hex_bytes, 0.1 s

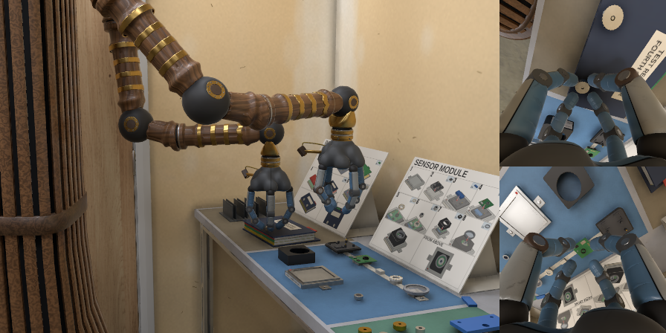R 245 366 1607, -1 100 1, 90 0 43, 40, tips 0 -30 179, 30 0 179, 0 29 178, -30 0 179. L 62 468 1798, 0 100 0, 1 0 100, 30, tips 0 25 178, 25 0 178, 0 -25 178, -25 0 178. Base. Camera 525, 0 16 99, 100 0 0

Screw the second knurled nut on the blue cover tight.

800800800800800800CB88008008008008008008008008008008008008068017FD8057FE5ABD3D800800800800800800800800800800800800800800800
